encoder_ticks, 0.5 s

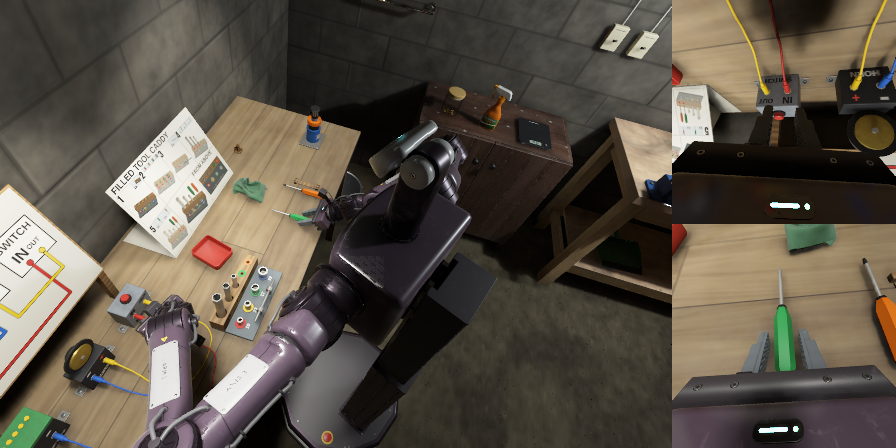R joints 39 72 -94 118 14 -28 -115, 448 -193 16, 70 31 -64, 40 -92 0, 36. L joints 27 102 -55 130 -25 -31 115, 448 393 138, 64 10 -76, -15 99 1, 27. Torso joints 796. Base. Camera -71 460 1100, 31 -53 -79, -76 -63 13
2488,2864,982,3395,2206,1731,742,36,2353,3212,1425,3522,1758,1701,3361,27,796,0,0,2048

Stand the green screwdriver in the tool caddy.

2494,2880,988,3416,2191,1724,748,0,2353,3213,1425,3523,1759,1701,3360,27,796,0,0,2048
